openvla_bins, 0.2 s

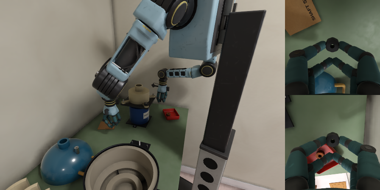R 153 43 1144, 0 91 42, 49 -36 79, 20, tips 19 -17 130, 19 19 131, -19 5 127, -19 -6 127. L -181 176 864, 0 91 41, 92 16 -35, 20, tips 18 18 131, 19 -18 131, -19 -5 127, -19 7 127. Base. Camera 594, -1 -91 -40

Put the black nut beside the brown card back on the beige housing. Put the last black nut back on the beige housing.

128 103 101 127 68 101 10 128 128 128 128 128 128 128 129 129 128 128 128 134 93 132 127 142 134 11 128 129 128 128 127 128 128 127 128 128 129 128 128 128 128
